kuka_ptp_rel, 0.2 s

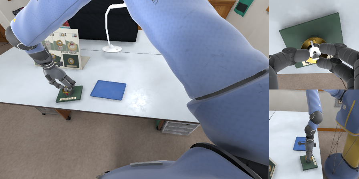R joints 116 -13 -122 86 -54 27 -54, 693 290 63, 0 -2 -100, -43 -90 1, 14, tips 0 -19 159, 15 18 161, -15 15 160. Torso joints 585. Base. Camera 131 -20 611, 62 -16 -77, -25 -97 0

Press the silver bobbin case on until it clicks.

PTP_REL {A1 -0.33, A2 -0.10, A3 -0.17, A4 -0.13, A5 0.10, A6 -0.22, A7 -0.03}
GRIP(0.0)
SET_thumb({thumb_x 0.0, thumb_y 0.9, thumb_z -1.0})
SET_index({index_x 0.0, index_y -1.4, index_z -0.8})
SET_middle({middle_x 0.0, middle_y -1.4, middle_z -0.8})
